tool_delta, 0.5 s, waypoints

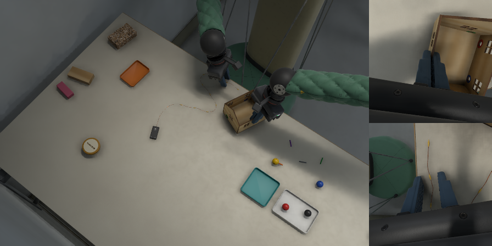R 157 1300 766, 28 95 -13, -42 0 -91, 24. L 246 1253 585, -29 94 -15, -48 0 88, 2. Camera 2114, 0 91 41, 100 0 0

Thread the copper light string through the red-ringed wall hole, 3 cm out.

R501501498500500501476 L500500500500500500498
